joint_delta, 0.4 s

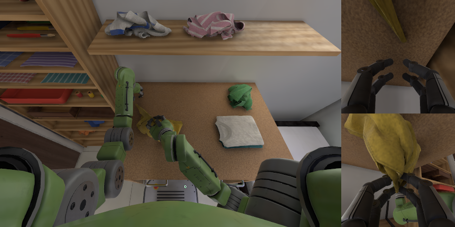R joints -53 -36 47 119 131 97 74, 396 79 962, 69 37 -63, -53 84 -8, 3, tips 18 -10 147, 18 9 147, -18 8 147, -18 -8 147. L joints 3 19 31 61 35 -111 -50, 676 238 846, 34 4 -94, -12 99 0, 20, tips 18 18 147, 18 -18 146, -18 -18 147, -18 18 147. Torso joints 663. Base. Head 0 57. Camera 111 6 1496, 53 0 -85, 0 -100 0

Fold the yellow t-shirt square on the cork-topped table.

R478459514547470528498497t501527484i500464476m500465476r500536476 L498492506508501494504500t500500500i500500500m500500500r500500500 B500500500
